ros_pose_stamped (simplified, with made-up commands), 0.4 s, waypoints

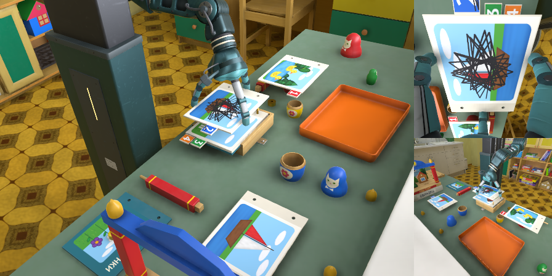R 56 -270 102, 0 0 -100, 49 87 0, 148, tips 0 -94 147, 80 46 147, -80 46 147. Base. Camera -632 -760 670, 60 50 -63, 60 -80 -7
pose: {position: {x: 0.0563, y: -0.2696, z: 0.1019}, orientation: {x: -0.251, y: -0.968, z: -0.001, w: 0.000}}
gripper: {position: 0.1478}
thumb: {thumb_x: 0.0000, thumb_y: -0.0939, thumb_z: 0.1466}
index: {index_x: 0.0804, index_y: 0.0464, index_z: 0.1474}
middle: {middle_x: -0.0798, middle_y: 0.0461, middle_z: 0.1472}
base: {forward: 0.0000, left: 0.0000, turn_left: 0.000}

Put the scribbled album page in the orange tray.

pose: {position: {x: 0.0559, y: -0.2724, z: 0.1039}, orientation: {x: -0.256, y: -0.967, z: -0.001, w: 0.000}}
thumb: {thumb_x: 0.0010, thumb_y: -0.0829, thumb_z: 0.1511}
index: {index_x: 0.0654, index_y: 0.0354, index_z: 0.1540}
middle: {middle_x: -0.0687, middle_y: 0.0402, middle_z: 0.1514}
base: {forward: 0.0002, left: 0.0000, turn_left: 0.000}
